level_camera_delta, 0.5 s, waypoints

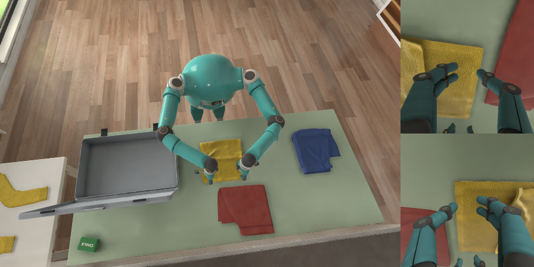R 55 1205 272, 0 100 0, -15 0 99, 34, tips 0 -26 146, 12 25 147, -12 25 147. L 249 1205 295, 2 100 -1, 16 -1 -99, 34, tips 0 26 146, 12 -25 147, -12 -25 147. Base. Camera 1269, 0 91 42, 100 0 0

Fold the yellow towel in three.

R501542501501499500501t500500500i500500500m500499500 L500542502503499500500t500500500i500500500m500500500 B500500500
